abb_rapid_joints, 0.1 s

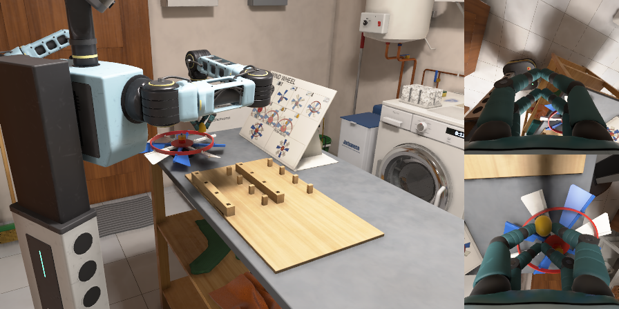R joints 90 29 -83 102 -88 98 105, 440 -68 137, -1 -1 -100, -84 54 0, 18, tips 18 -14 130, 19 20 131, -19 3 131, -19 -6 130. L joints 145 93 -120 120 -79 113 22, 346 397 216, 0 1 -100, 99 -15 -1, 0, tips 19 5 130, 19 -8 130, -19 -7 130, -19 7 131. Torso joints 688. Base. Camera -609 -862 553, 78 50 -37, 54 -84 0
T_ROB_R: MoveAbsJ [90.4,29.3,-83.0,102.0,-88.1,97.6,105.3], vmax, fine, tool0;
T_ROB_R: g_MoveTo 17.9;
T_ROB_R: Set_thumb [18.1,-13.9,129.6];
T_ROB_R: Set_index [18.6,20.2,130.7];
T_ROB_R: Set_middle [-18.6,3.4,130.7];
T_ROB_R: Set_ring [-18.6,-5.8,130.2];
T_ROB_L: MoveAbsJ [145.0,92.6,-120.4,120.0,-79.4,112.6,21.5], vmax, fine, tool0;
T_ROB_L: g_MoveTo 0.0;
T_ROB_L: Set_thumb [18.6,5.2,130.2];
T_ROB_L: Set_index [18.6,-8.2,130.4];
T_ROB_L: Set_middle [-18.6,-6.5,130.0];
T_ROB_L: Set_ring [-18.6,6.6,130.6];
Set_torso [687.8];
Set_base [0.0,0.0,0.0];

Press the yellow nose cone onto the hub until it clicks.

T_ROB_R: MoveAbsJ [90.9,12.1,-84.0,86.4,-89.9,96.0,106.1], vmax, fine, tool0;
T_ROB_R: g_MoveTo 3.5;
T_ROB_R: Set_thumb [18.2,11.4,115.6];
T_ROB_R: Set_index [18.6,-20.7,105.9];
T_ROB_R: Set_middle [-18.6,-33.9,99.0];
T_ROB_R: Set_ring [-18.6,30.3,100.8];
T_ROB_L: MoveAbsJ [145.1,92.7,-120.4,120.0,-79.3,112.6,21.5], vmax, fine, tool0;
T_ROB_L: Set_thumb [18.6,3.9,130.1];
T_ROB_L: Set_index [18.6,-4.4,128.9];
T_ROB_L: Set_middle [-18.6,-3.7,128.7];
T_ROB_L: Set_ring [-18.6,3.2,128.4];
Set_base [0.0,0.1,0.0];
